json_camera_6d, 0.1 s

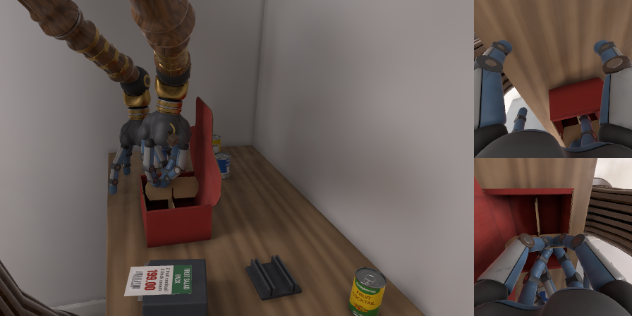R -195 56 918, -18 93 32, -87 -30 38, 4, tips 0 -12 178, 12 0 177, 0 12 178, -12 0 177. L -269 58 1076, 4 95 30, 67 -24 70, 195, tips 0 110 179, 110 0 179, 0 -110 179, -109 -1 179. Base. Camera 532, 6 -93 -37
{"right": {"position": [-0.195, 0.056, 0.918], "rotation": [-0.451, 0.207, -0.868, -0.874, -0.299, 0.383], "gripper": 0.004, "thumb": [0.000, -0.012, 0.178], "index": [0.012, 0.000, 0.177], "middle": [0.000, 0.012, 0.178], "ring": [-0.012, 0.000, 0.177]}, "left": {"position": [-0.269, 0.058, 1.076], "rotation": [-0.743, -0.171, 0.647, 0.668, -0.244, 0.703], "gripper": 0.195, "thumb": [0.000, 0.110, 0.179], "index": [0.110, 0.000, 0.179], "middle": [0.000, -0.110, 0.179], "ring": [-0.109, -0.001, 0.179]}, "base": [0.000, 0.000, 0.000]}

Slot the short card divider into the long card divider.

{"right": {"position": [-0.196, 0.056, 0.917], "rotation": [-0.451, 0.208, -0.868, -0.874, -0.298, 0.383], "gripper": 0.000, "thumb": [0.000, -0.001, 0.172], "index": [-0.001, 0.004, 0.169], "middle": [0.002, -0.003, 0.169], "ring": [0.003, -0.004, 0.168]}, "left": {"position": [-0.270, 0.059, 1.077], "rotation": [-0.744, -0.188, 0.641, 0.668, -0.243, 0.703], "gripper": 0.195, "thumb": [0.000, 0.110, 0.179], "index": [0.110, 0.000, 0.179], "middle": [0.000, -0.110, 0.179], "ring": [-0.104, 0.000, 0.180]}, "base": [0.000, 0.000, 0.000]}
